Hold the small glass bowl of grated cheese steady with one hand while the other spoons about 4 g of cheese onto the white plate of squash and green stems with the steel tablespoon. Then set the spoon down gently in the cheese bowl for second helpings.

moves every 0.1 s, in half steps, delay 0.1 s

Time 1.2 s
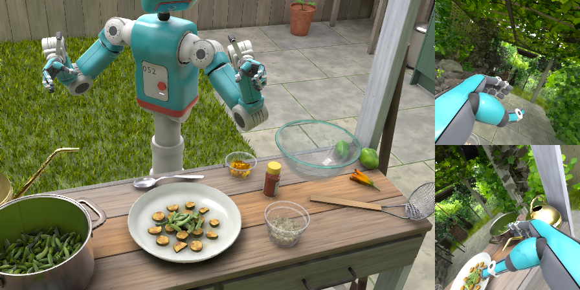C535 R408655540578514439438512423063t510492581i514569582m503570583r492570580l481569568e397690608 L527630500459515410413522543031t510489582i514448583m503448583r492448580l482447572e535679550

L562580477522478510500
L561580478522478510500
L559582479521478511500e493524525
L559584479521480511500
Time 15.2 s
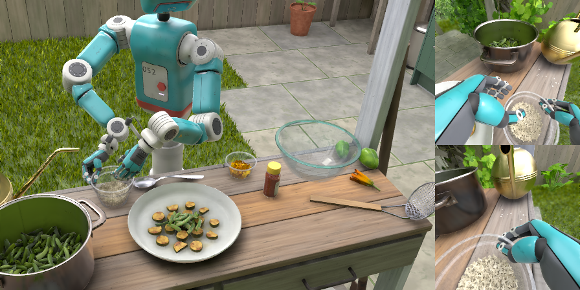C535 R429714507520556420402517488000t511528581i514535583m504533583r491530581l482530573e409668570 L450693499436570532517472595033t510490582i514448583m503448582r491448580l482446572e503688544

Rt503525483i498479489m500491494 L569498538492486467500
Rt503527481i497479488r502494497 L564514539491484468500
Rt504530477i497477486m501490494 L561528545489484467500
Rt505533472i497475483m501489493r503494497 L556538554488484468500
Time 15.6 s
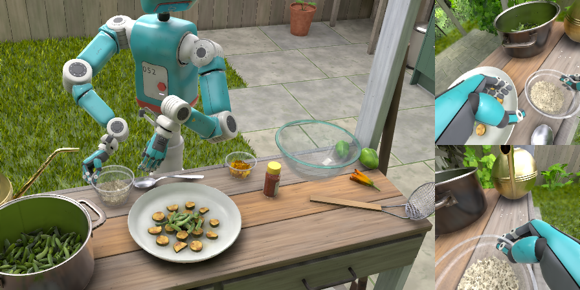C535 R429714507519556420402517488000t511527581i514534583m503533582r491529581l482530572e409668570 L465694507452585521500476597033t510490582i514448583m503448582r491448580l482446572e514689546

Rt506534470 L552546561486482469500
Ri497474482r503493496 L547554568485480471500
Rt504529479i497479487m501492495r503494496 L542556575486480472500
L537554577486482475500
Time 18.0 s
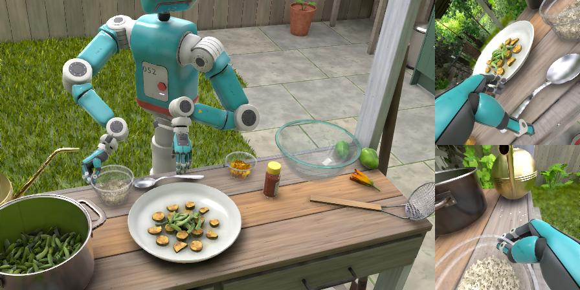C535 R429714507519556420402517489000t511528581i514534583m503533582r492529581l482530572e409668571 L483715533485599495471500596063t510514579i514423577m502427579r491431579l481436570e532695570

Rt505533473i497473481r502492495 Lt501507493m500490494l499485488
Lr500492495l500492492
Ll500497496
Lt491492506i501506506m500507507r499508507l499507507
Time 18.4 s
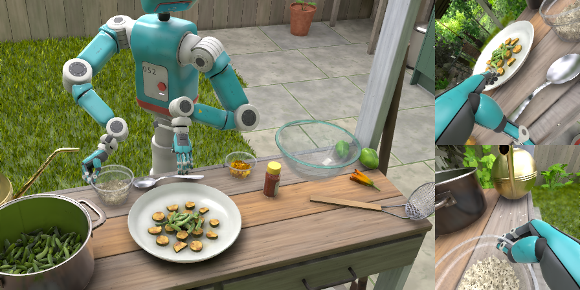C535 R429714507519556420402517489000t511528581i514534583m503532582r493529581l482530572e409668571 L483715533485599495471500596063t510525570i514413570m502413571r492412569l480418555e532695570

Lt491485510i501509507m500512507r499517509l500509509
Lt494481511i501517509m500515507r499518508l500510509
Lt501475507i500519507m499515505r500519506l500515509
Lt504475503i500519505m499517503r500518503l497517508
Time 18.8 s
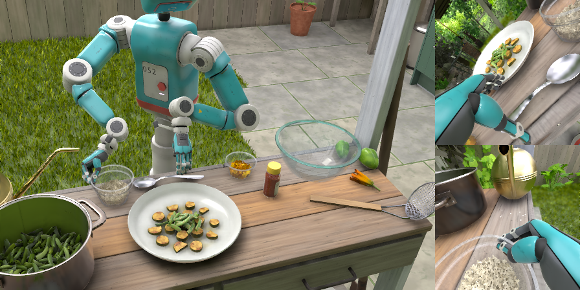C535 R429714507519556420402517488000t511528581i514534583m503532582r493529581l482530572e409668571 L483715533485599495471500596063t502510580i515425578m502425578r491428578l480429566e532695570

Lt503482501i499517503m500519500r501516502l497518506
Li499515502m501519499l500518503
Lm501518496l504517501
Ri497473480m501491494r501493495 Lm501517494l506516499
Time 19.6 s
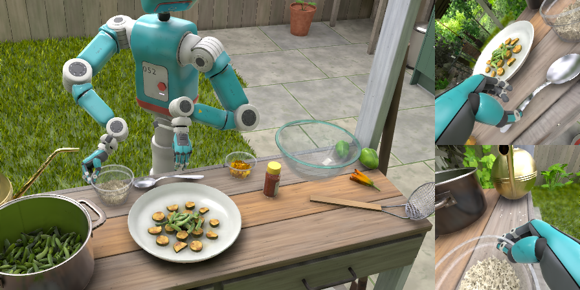C535 R429714507519556420402517488000t510528581i514534583m502532582r493530580l482530572e409668571 L483715533485599495471500596020t506488582i514449583m503466571r492446580l485470572e532695570

Rt502526483 L501502504m500509488
Rt501524485i497478486r502494497 L502508506m500507488l501502498
Ri497479487 L508518506l501503497
Rr503494497 L514528506500498500500l501503497
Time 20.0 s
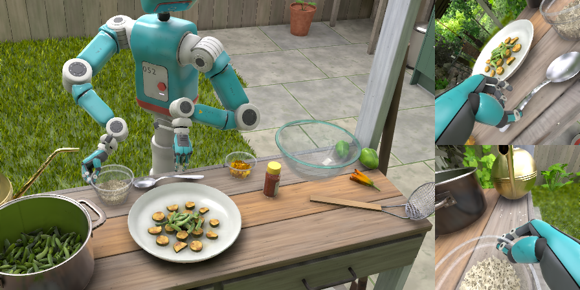C535 R429714507519556420402517488000t511527581i514533583m506533583r491529580l482530572e409668571 L484716533485599495471500596015t506488582i514449583m503477556r492446580l487474569e532695571

L515532508m500500498l501504496
L511534506500498500500l501503496
L505530503l501503496
Rm498492495r500495497 L500520503l501502496
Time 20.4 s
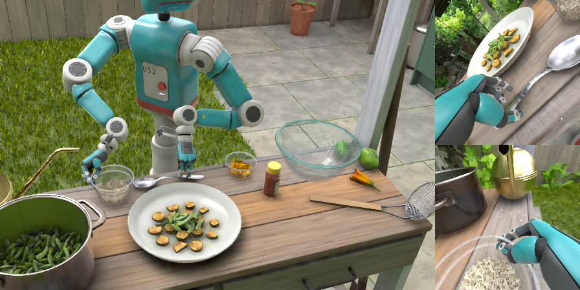C535 R429714507520556420402517488000t511527581i514534583m505533583r493530580l482530572e409668571 L487723534485599495469500595015t506488582i514449583m503478553r492446580l489478564e535693574

L498510504l501502495e499498496
L500504503l501502495
Rt503525485m501495497r502494497 Ll501502495
Ll500501495
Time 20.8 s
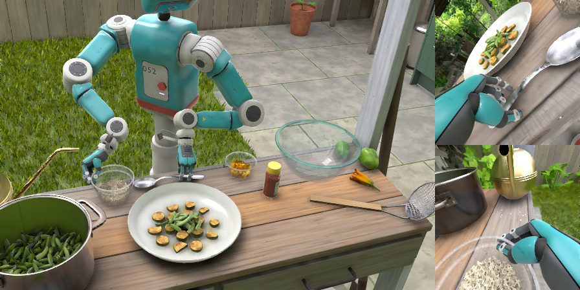C535 R429714507519556420402517488000t510527581i514533583m502532582r491529580l482530572e409668571 L487726534485599495469500595015t506488582i514449583m503478553r492446580l490481558e536693575

Rt504528481i497477484m501494496r503493497 Ll500501495
Rt502525485i497479487m500494497r503494497 Ll500500495
Ll500500495
R500500503m501496498 L500502503l500500495
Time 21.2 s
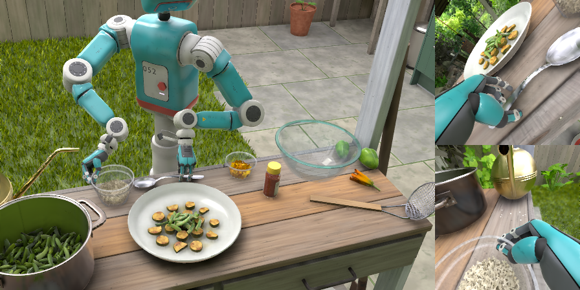C535 R429714507519556420402517488000t510527581i514533583m502532582r491528581l482530572e409668571 L487725534485599495469500595015t506488582i514449583m503478553r492446580l490482552e536693575

L500506503l500499495
L498508504l499499495
Rt503529481i497477484m501494496 L498508504l499499496
Rt504531477i497475482m501493496r503494496 L498508504l499499496
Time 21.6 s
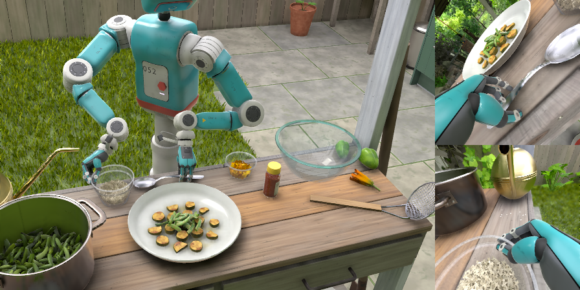C535 R429714507519556420402517489000t510527581i514533583m502532582r491528580l482530572e409668571 L487727534485599495469500595015t506488582i514449583m503478553r492446580l489481546e535693575

Rt505534473i496473479m502492495 L499510501l499498496
Rt505532476i497474481m501493496 L500498503l499498496
Rt502525485i497478486m499494497r502495497 L500498503t501499500r499501501l499498496
Rm500496497 Ll499497496
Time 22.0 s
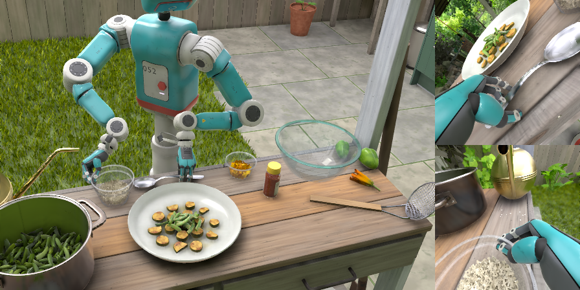C535 R429714508519556420402517489000t511527581i514533583m503532582r491528580l482530572e409668571 L487727534485599495469500595015t506488582i514449583m503478553r492446580l488479541e535693575

R500498503m500495497
Rm500496497 Ll499497497
Lt499500500
Lr500500499
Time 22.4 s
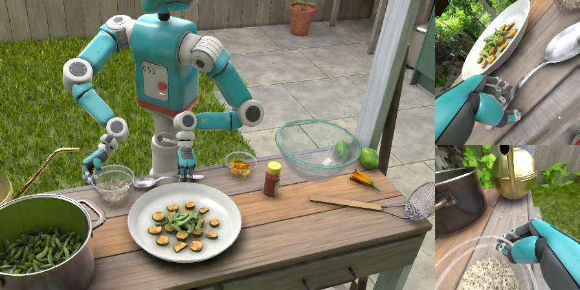C535 R429714507519556420402517488000t510526581i514533583m502532582r491528580l482530572e409668571 L487727534485599495469500595014t507488582i514449583m503478553r491447581l487476536e535693575

L500496503r501500499
L500492503
hold
hold
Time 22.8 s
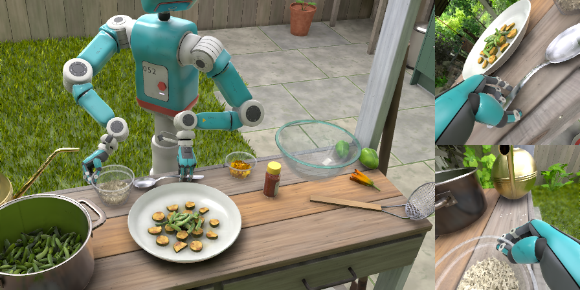C535 R429714507519556420402517488000t510526581i514533583m501532582r491528580l482530572e409668571 L487727534485599495469500595014t506488582i514449583m503478553r492447580l487475536e536693575

Lr499500501
hold
Lt501497500i500504500r499504500
Lt502487500i501509501r500512500
Lt503482499i500518495r500518495
Li500518494r501517494
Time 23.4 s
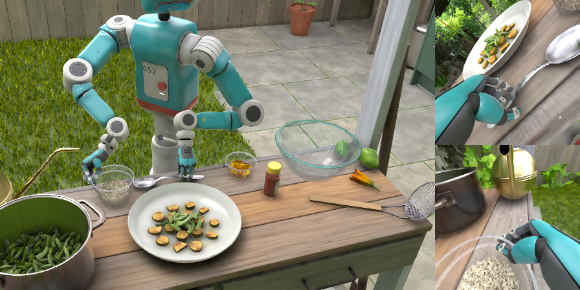C535 R429714507519556420402517488000t510526581i514533583m501532582r491528580l482530572e409668571 L487726534485599495469500595006t507482582i514454584m503478553r491454580l487475536e536693575

Li499515493r502516492
Lt502489497i499515490r502514490
Lt502487495i498515489r501511491
Rt501525486m502497499 Lt503484492i498514488m501501500r502511488
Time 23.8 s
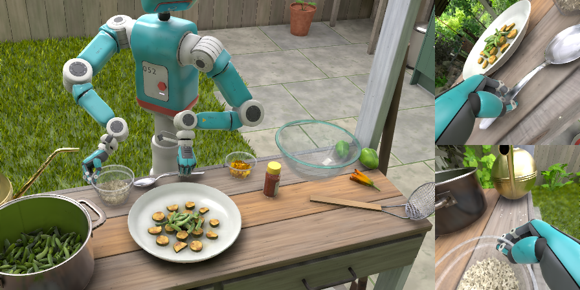C535 R429714507519556420402517488000t510526581i514533583m501532582r491528580l482530572e409668571 L487726534485599495469500595000t508474582i513470577m503477553r493472572l487475536e536693575

Lt505480490i498514488m501501501r504510487
Lt507478487i498513487m502501502r505510487
Lt508475485i498513488m501500505r505509487
hold
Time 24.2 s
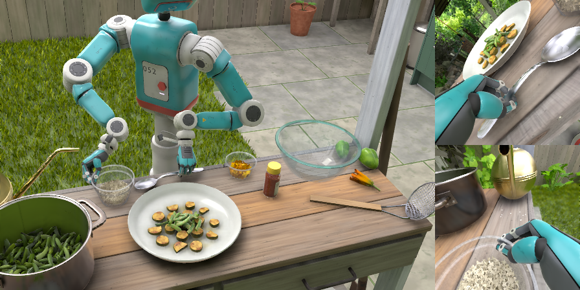C535 R429714507519556420402517488000t510526582i514533583m503533583r491528580l482530572e409668571 L487726534484599495469500595000t507473581i513473575m504479550r494476567l487475536e536693575

Rt501525485m500495497
Lm499498505r499499500
Lm498497507r499498500
Rt502528482i497476484m500494497 L499500501m498497509r499497500
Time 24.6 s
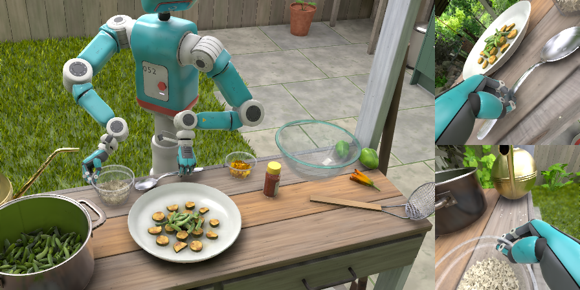C535 R429714507519556420402517488000t510526581i514533583m504533583r491528580l482530572e409668571 L487726534484599495469500595000t508471579i513473575m504478550r494475568l487475536e536693575

Rt504531477i497475481m500493495r503494496 Lm499497510r499500497
Rt505534473i496473479m500492495r503493496 Lr500504495
Li498513488m502498509r499508493
Rm501493496
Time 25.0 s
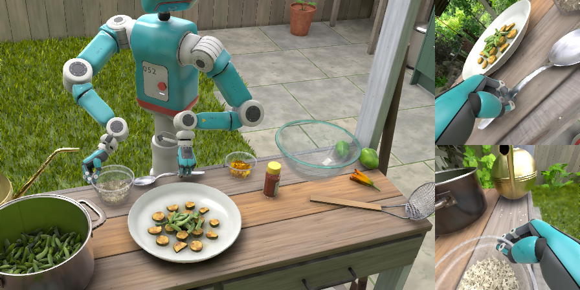C535 R429714507520556420402517488000t510527581i514533583m502532582r491528580l482530572e409668571 L487727534485599495469500595000t508469578i513473575m502477552r493472569l487475536e535693575

Rt503529481i497476483m502496498r502494496
Rt501525486i497478486m501497499r502495497 L500496503m501501502r501506497
Rt501525485 L499488501m501502503r502508495
Rm500496497r500497497 L500478500m502502505r503510493
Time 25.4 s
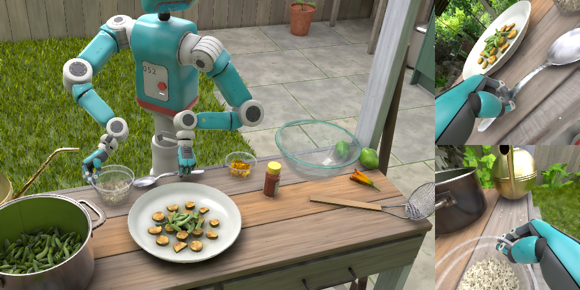C535 R429714507519556420402517489000t510526581i514533583m503532583r493529580l482530572e409668571 L487726534485599495469500595000t508469578i513473575m503477551r493474569l487475536e535693575

L501468499r505509491
L501464499m502501506r505509489
Rt502526484i497477485m500495497 L500470500m502500507r504508488
L500482500
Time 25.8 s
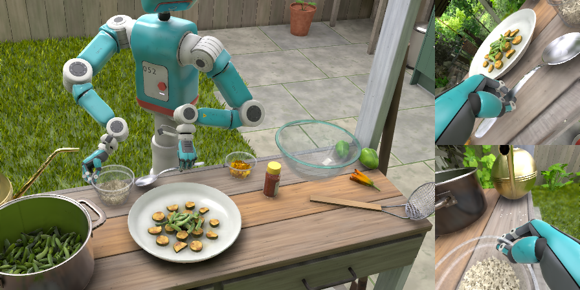C535 R429714507519556420402517488000t510527581i514533583m504533582r492529580l482530572e409668571 L487720533485599495469500595000t508470579i513473575m504478551r495477568l487475536e536693573

Rt503529480i497475482m499493496
Rt502526484i497477485m499494497
Rm500495497
Rt504529480i497475482m502495497
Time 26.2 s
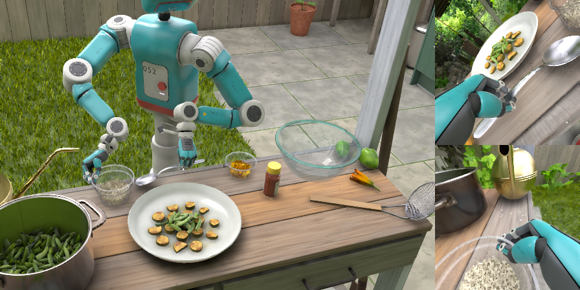C535 R429714507520556420402517488000t510527581i514533583m501532582r492529580l482530572e409668571 L487719533485599495469500595000t508470579i513473575m504478551r495477567l487475536e536692573

Rt506533474i497473479m502493496r501496498 L500496500500502500500
L502494496501506499500
Rt505533474 L503490489503514497500
L507486478507524496500
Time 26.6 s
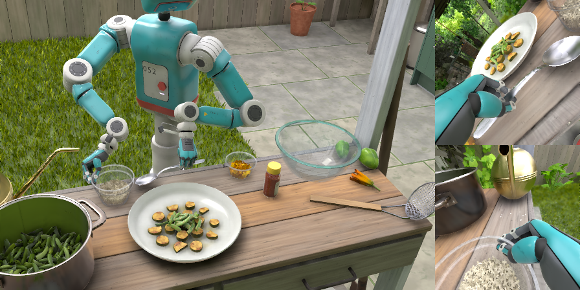C535 R429714507520556420402517489000t510527581i514533583m501532582r492529580l482530572e409668571 L487718532485599497472499596000t508470579i513473575m505478551r495477567l487475536e536692572

L509482471510532496500
L509480468510536496500
L507478469507536496500
L506476471506538495500
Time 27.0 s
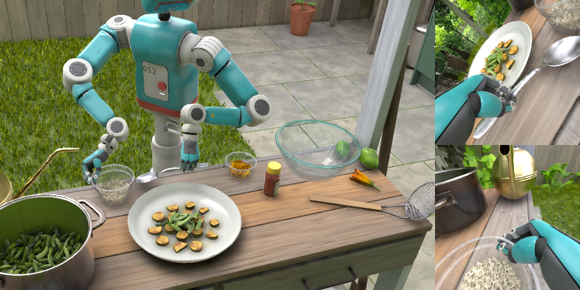C535 R429714507520556420402517489000t510527581i514533583m501532582r492529580l482530572e409668571 L489715526489599506496493600000t508470579i513473575m505478551r495477567l487475536e540686566

L503474473506538495500
L500472476506538495500
L497472479503538495500
L494470481502538496500
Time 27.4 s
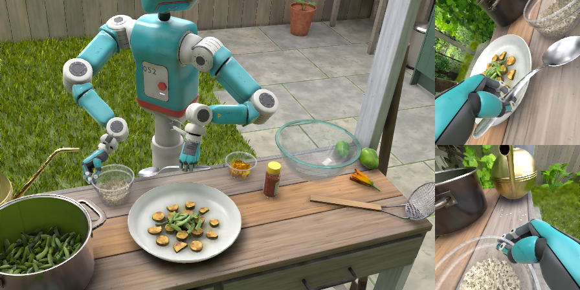C535 R429714507520556420402517488000t510527581i514533583m501532582r492529580l482530572e409668571 L490709519496599513523488597000t508470579i513473575m505478551r495477567l487475536e543678560

L491468484500538494500
L485466484496538493500
L480464483495536491500
L475462484492536491500
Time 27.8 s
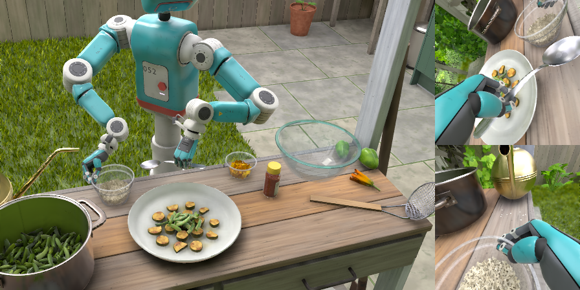C535 R429714507520556420402517489000t510527581i514533583m501532582r492529580l482530572e409668571 L488703515504599512548488587000t508470579i513473575m505478551r495477567l487475536e542674554

L468458483488534489500
L461454481482532486500
L453452477480528483500
L445452471477522480500
